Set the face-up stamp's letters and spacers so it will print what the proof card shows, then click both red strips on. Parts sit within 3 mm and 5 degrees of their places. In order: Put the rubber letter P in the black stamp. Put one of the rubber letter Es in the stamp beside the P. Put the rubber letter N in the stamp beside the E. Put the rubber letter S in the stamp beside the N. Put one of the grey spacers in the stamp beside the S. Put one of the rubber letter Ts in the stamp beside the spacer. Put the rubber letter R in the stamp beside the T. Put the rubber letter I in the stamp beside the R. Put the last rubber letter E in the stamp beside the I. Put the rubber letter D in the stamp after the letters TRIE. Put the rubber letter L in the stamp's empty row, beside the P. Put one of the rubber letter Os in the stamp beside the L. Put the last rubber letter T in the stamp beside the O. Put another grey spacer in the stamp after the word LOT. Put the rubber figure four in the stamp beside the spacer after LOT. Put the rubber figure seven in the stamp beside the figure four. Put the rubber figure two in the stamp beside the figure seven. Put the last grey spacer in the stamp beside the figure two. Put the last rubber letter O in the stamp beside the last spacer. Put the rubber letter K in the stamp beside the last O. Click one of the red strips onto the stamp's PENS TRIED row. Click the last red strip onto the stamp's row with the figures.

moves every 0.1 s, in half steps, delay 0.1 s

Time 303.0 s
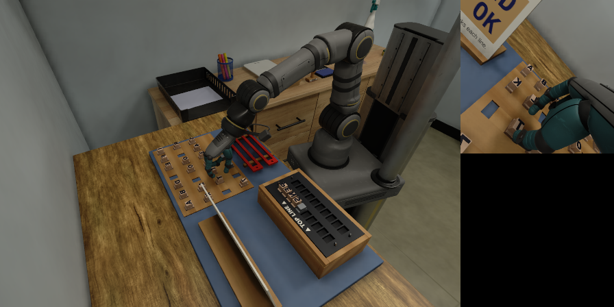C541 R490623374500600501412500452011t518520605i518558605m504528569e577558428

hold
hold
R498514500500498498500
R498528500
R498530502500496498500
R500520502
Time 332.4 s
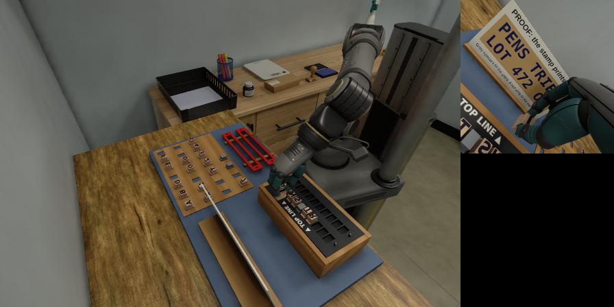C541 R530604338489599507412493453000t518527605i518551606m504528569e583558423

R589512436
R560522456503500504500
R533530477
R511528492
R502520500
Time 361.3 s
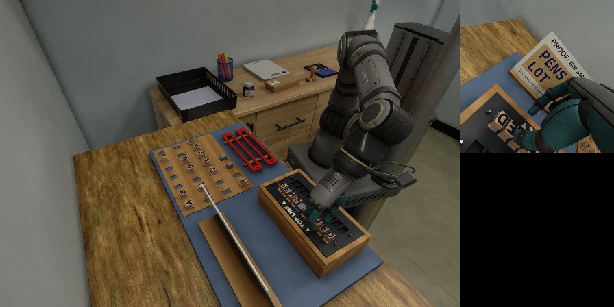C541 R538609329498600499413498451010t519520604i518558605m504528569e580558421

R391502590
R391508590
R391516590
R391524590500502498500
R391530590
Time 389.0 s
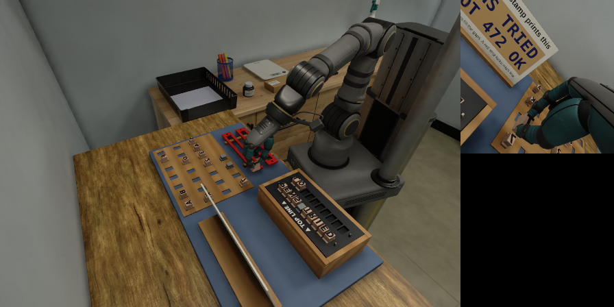C541 R516607365493600504412495453000t518527605i518552605m504528569e595557435

R619490433505502505500
R608502441503502506500
R591512449503502506500
R562522468503502506500
R534530483503500506500
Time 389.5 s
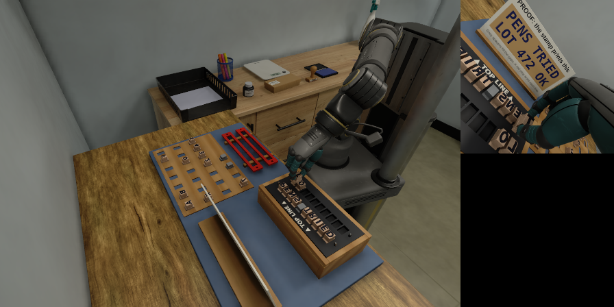C541 R539606352488599507411492454000t518527605i518552605m504528569e599558435

R511528494
R502520500
R498510502500500500500
R498504502
hold
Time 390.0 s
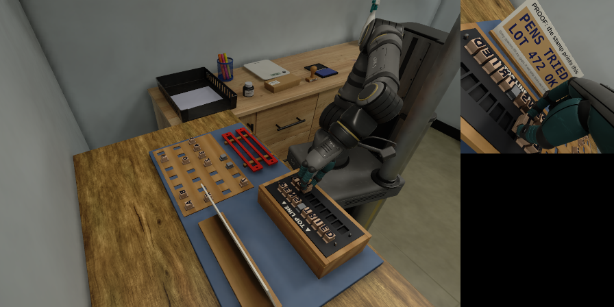C541 R542610351486599508412491454000t518527605i518552605m504528569e599558434

hold
R498504502
R497510505498500500500
R497512505
R499510504
R500506502
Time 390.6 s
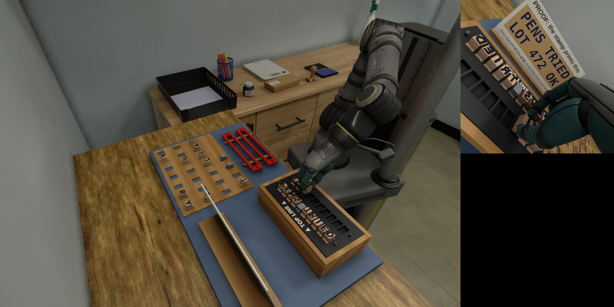C541 R542611351486599508412491454000t518527605i518552605m504528569e600558435

R502504500
R498504500495500493500
R494504503490500485500
R491508505486500478500
R491508505486500478500
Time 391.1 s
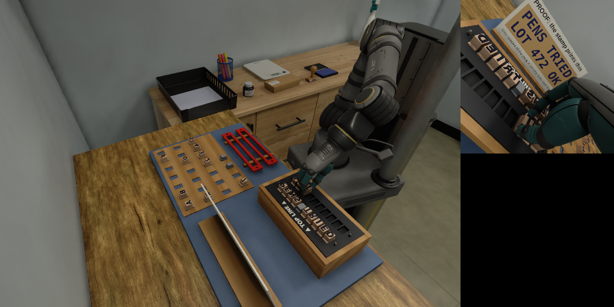C541 R542612351490599505411493455000t518527605i518552605m504528569e600558435

R491508505489500483500
R494504503
hold
hold
R498500500500500498500
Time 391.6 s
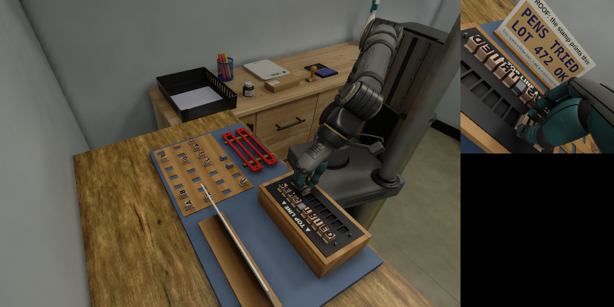C541 R542614352498600499411498455000t518527605i518552605m504528569e600558436

hold
hold
Rt503493500i500506500
Rt506485499i500511500
Rt509483497i500514499
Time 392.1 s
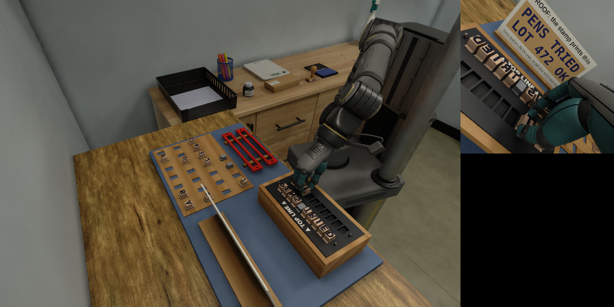C541 R542614352499600499411499455003t519525605i518554605m504528569e600558436

Rt503491499i500507500
Rt498501500i500499500
Rt495506501i500494500
Rt496506501i500493500
Rt497504501i500497500
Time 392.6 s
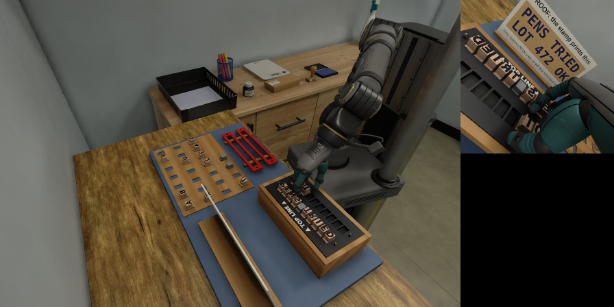C541 R542614352499600499411499455014t521517604i518559605m504528569e600558436

hold
Rt499502500
hold
hold
R495482505
R486468512
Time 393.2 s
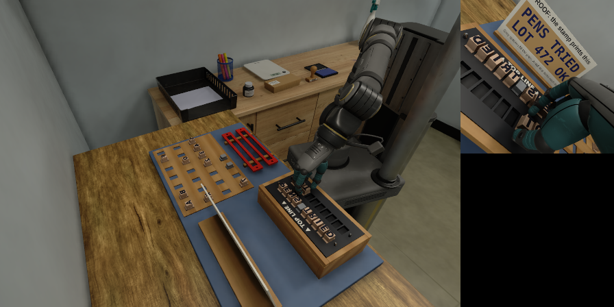C541 R542614352499600499411499455010t519520605i518557605m504528569e600558436

R459464535
R428474560500498500500
R401490582
R385506595
R380522598500498500500
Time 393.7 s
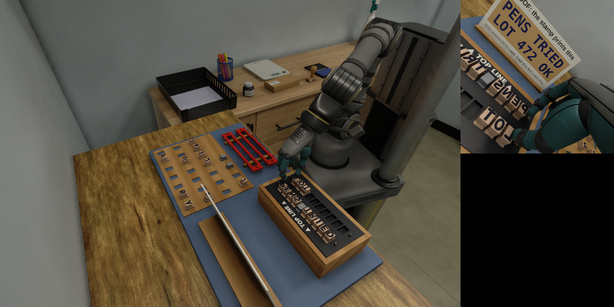C541 R529609362499600499411499454009t519520604i518557605m504528569e600558438

R380534600
R380542600502498500500
R384544597502498500500
R391544590
R405542580
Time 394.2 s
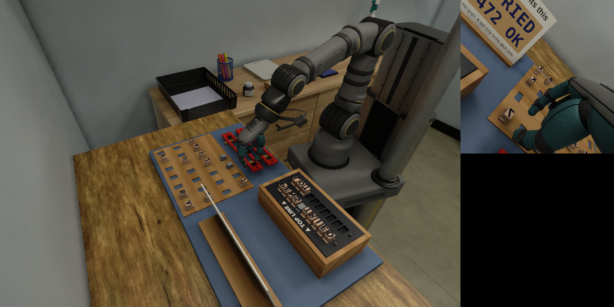C541 R506617381500600500412500453009t519520604i518557605m504528569e593557437

R428542560
R454538540502498502500
R475532520
R489524510500498500500
hold
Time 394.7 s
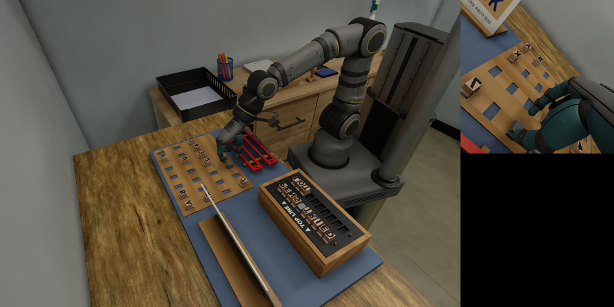C541 R497624389500600500412500452009t519520604i518557605m504528569e587557434

hold
R500502500500500500500
hold
hold
hold
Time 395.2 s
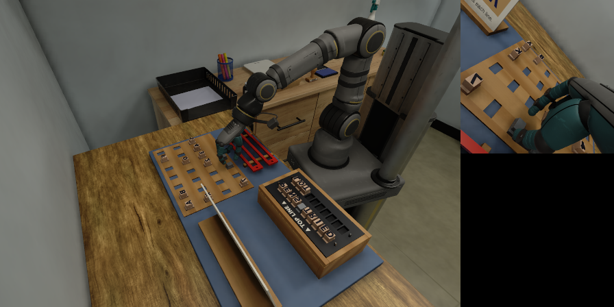C541 R497625389500600500412500452009t519520604i518557605m504528569e587557434

R498514502
R496526503500498500500
R497528505
hold
hold
hold
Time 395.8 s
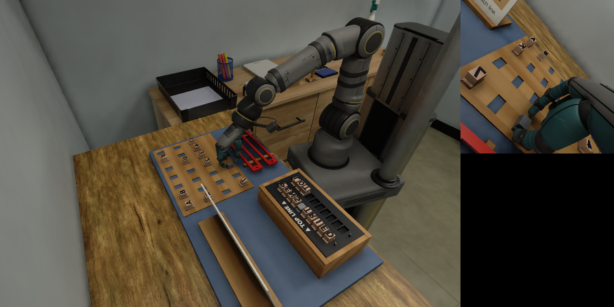C541 R497628389500600500413500451009t519520604i518557605m504528569e586557434

R500500500
hold
Rt500505500i500494500
Rt500506500
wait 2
Rt500502500i500498500
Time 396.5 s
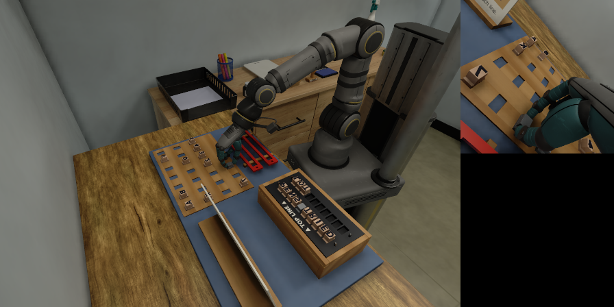C541 R497628389500600500413500451002t519525605i518552606m504528569e586557434

Rt499503500i500497500
Rt499504500
Rt498505500i499496499
Rt499506499i499496498
Ri499495498
Rt500506498i500495497
hold
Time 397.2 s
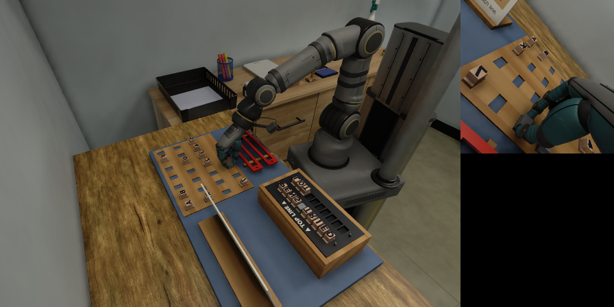C541 R497628389500600500413500451000t518527605i517552605m504528569e586557434

hold
hold
hold
R498482500
R500464498
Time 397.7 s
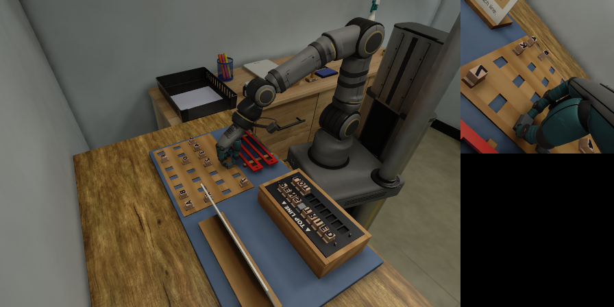C541 R497628389500600500413500451000t518527605i517551604m504528569e586557434

R512438488500500502500
R530426473503502504500
R555426453503502506500
R575436434503502506500
R589446421503502506500
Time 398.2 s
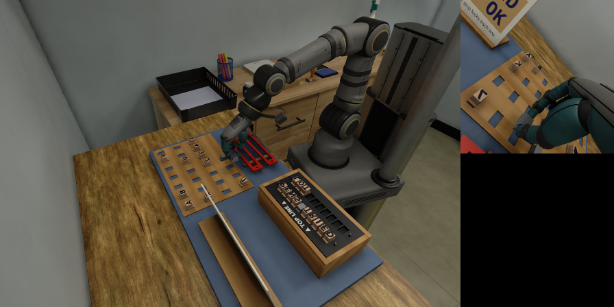C541 R502617385498600501413499452000t518527605i517552604m504528569e591557436

R596452416505502505500
R598454414505502505500
R598456414505502505500
R598464412503502506500
R600472412503502506500
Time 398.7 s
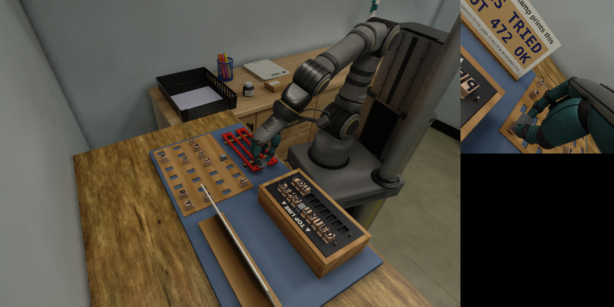C541 R522607367493600505412496453000t518527605i517552604m504528569e599558438

R602484411503502506500
R602494411503502506500
R593504419503502506500
R576514431503502506500
R552522456503502506500
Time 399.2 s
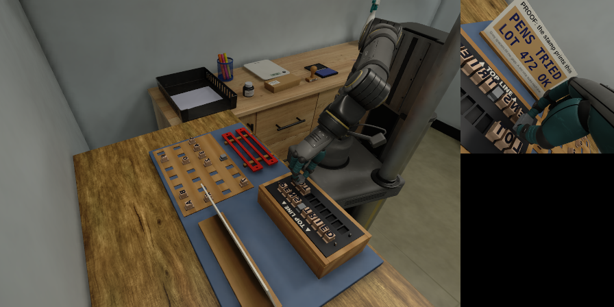C541 R541606350489599507411493454000t518527605i517552604m504528569e598557434

R527530478503502506500
R509526493
R500520500
hold
R498504502
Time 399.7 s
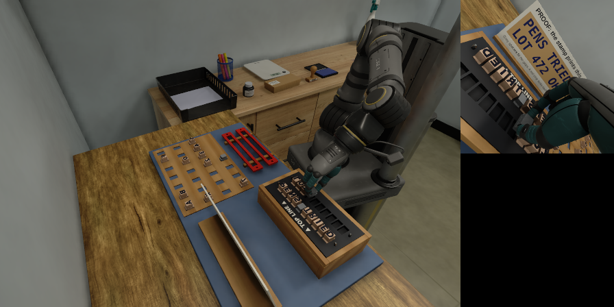C541 R544610347486599508411492455000t518527605i517552604m504528569e596557432

hold
hold
R496502503503498493500
R494506503506496487500
R494508503506496485500
R496510503
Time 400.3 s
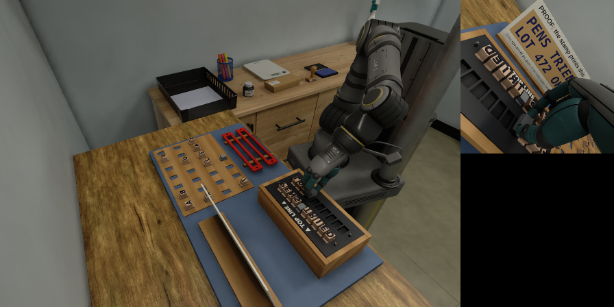C541 R544611348491599510412497453000t518527605i518552604m504528569e595557432

R498508502
R498508502
R500506500
hold
R500502500495500493500
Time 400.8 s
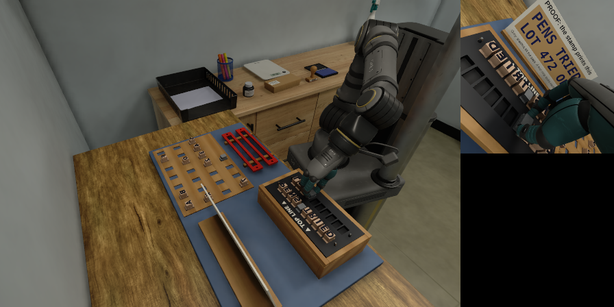C541 R544613348493599511412499453000t518527605i517552604m504528569e594557431

R496504503490500485500
R493508505486500478500
R489510508486500478500
R491508505489500483500
hold
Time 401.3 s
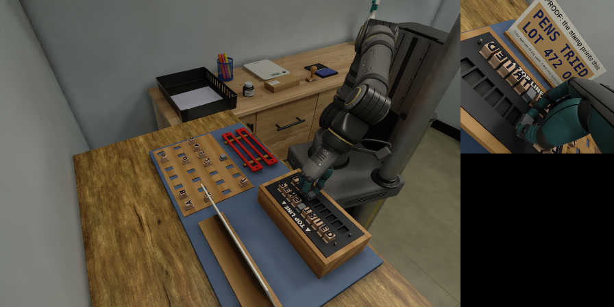C541 R544614348504600504412506453000t518527605i518552604m504528569e595557432

hold
hold
hold
Rt503492500i500507500
Rt506486499i500512499
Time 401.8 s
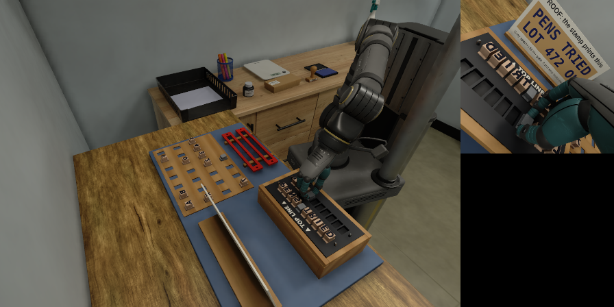C541 R543614348506600503412506453001t518526605i518552604m504528569e595557433

Rt508482498i499512498
Rt502492499i500507500
Rt498502500i500503502
R496500501500500498500t496507501i501498503
Rt497507501i501493502
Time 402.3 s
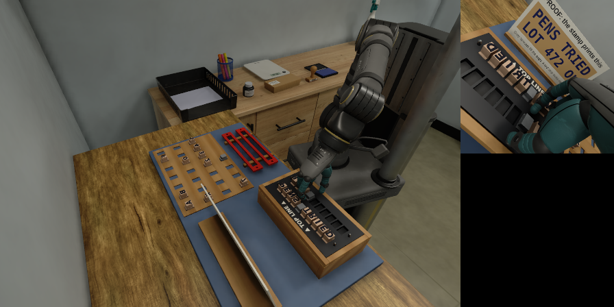C541 R544614348506600503412506453016t522516604i517561605m504528569e595557433

Ri501492501
Ri500496500
Rt499501500i500501500
hold
Ri500503500
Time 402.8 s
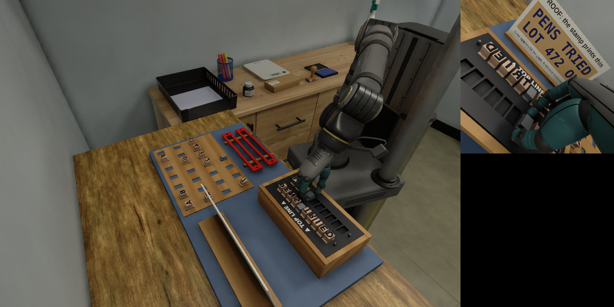C541 R543614348506600503412507453009t520520605i518556606m504528569e595557433

hold
hold
R497482505
R489466510
R462462532
R432470557498498502500
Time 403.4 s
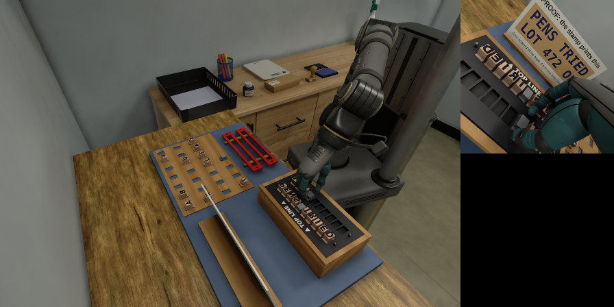C541 R542611349506600503412507453010t520520605i518558606m504528569e596557433

R403484582
R387494594
R382504599498500502500
R380512602
R378518602499500504500
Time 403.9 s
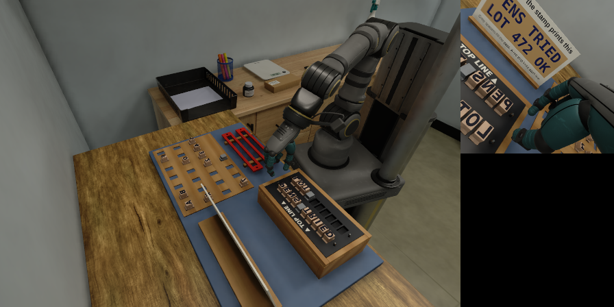C541 R522609366505600502412505452010t520520605i518558606m504528569e596557436

R378522602
R378524602499500504500
R380524602
R380524602501500504500
R380526604501500504500
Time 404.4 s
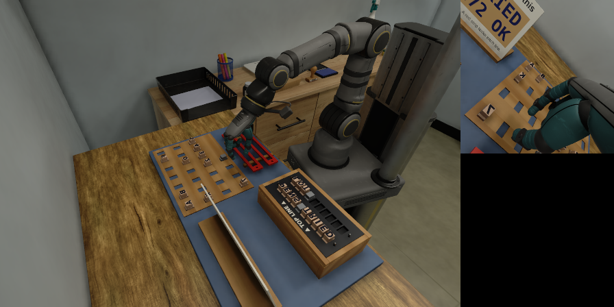C541 R499614385504600501413504452010t520520605i518558606m504528569e588557434

R378524602
R380524602499500504500
R389524594499500504500
R404524584
R429528562499500504500
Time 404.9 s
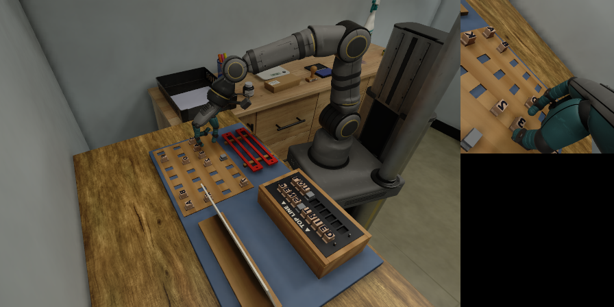C541 R477619404502600500412502452010t520520605i518558606m504528569e573558430

R454530540499500504500
R475528522
R489522510
hold
hold
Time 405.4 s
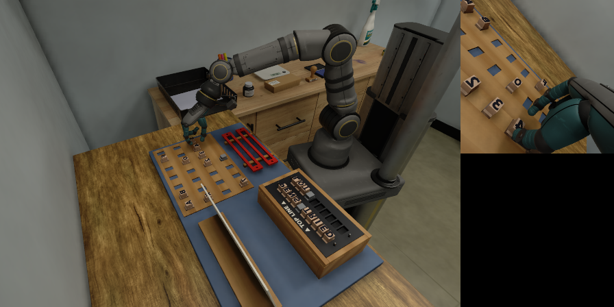C541 R471624409500600500413500452010t520520605i518558606m504528569e568560430

hold
hold
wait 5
R500516502500498500500
R500530502
R498532502
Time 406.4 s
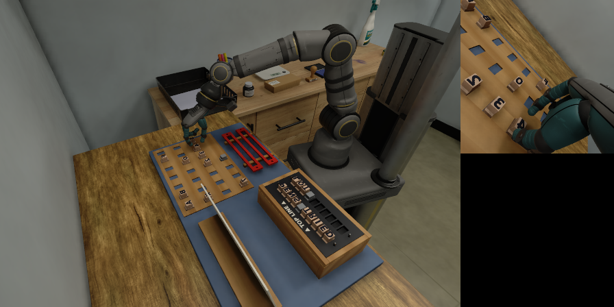C541 R471625409500600500413500451010t520520605i518558606m504528569e568560430

R498522502500498500500
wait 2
R500500500
hold
Rt499506500i500495500
Ri500494500
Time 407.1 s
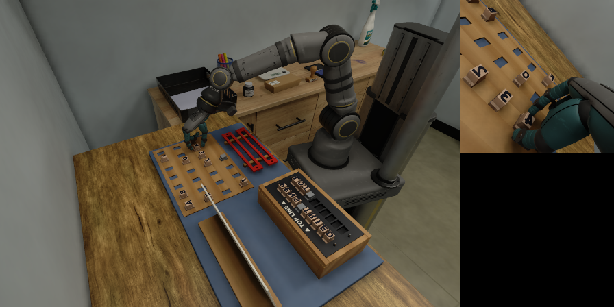C541 R471628409500600500413500450010t520520605i518557606m504528569e567560430

hold
Rt500503500
Ri500498499
Rt500502500i499497499
Rt500503500i499496498
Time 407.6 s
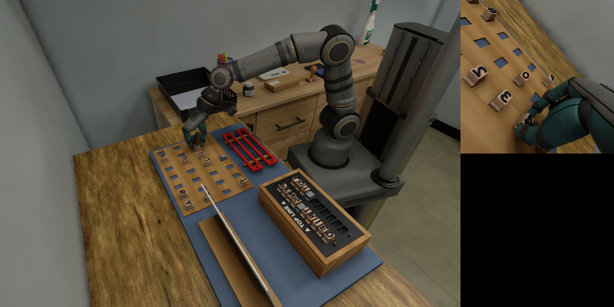C541 R471628409500600500413500450002t519526605i518552606m504528569e567560430

Rt500504499i499495498
Rt500505499i499495498
Rt500506498i500495499
hold
hold
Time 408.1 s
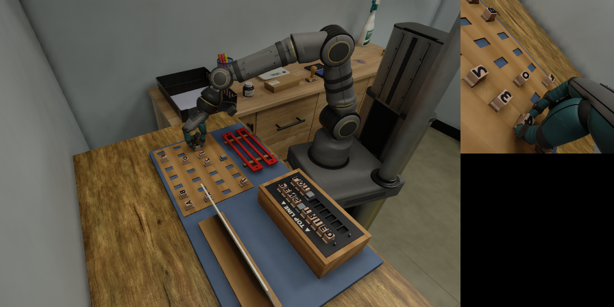C541 R471628409500600500413500450001t519526605i517551605m504528569e567560430

R500480500
R504460497
R519438481502500502500
R543428463503500504500
R573434436503502506500
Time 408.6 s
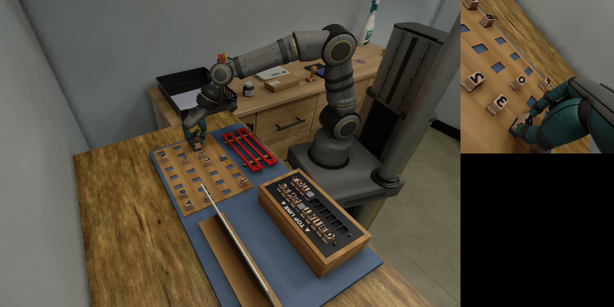C541 R472622408500600500413500450000t519527605i518551605m504528569e571559430

R597448418503502506500
R611462404503502506500
R614468401
R616470399503502504500
R616470399503502504500
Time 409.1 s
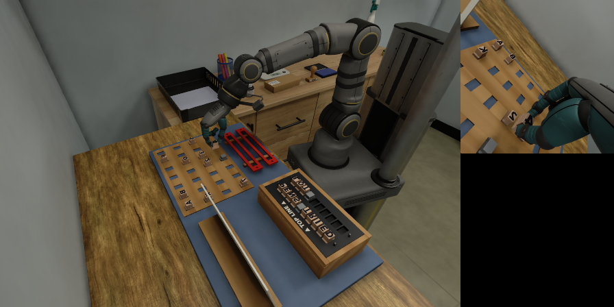C541 R491613392496600502413497451000t519527605i518551605m504528569e588557434

R618470399503502504500
R618470399503502504500
R618470399503502504500
R616472399503502504500
R616476399503502506500
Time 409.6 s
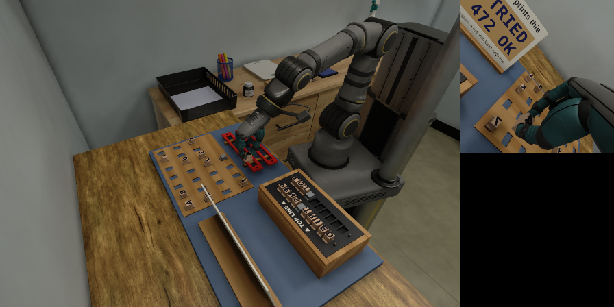C541 R514607372493600504412496452000t519527605i518551605m504528569e598557436

R618484399
R618490399503502506500
R616496399503502504500
R607504408503502504500
R591510421503502504500
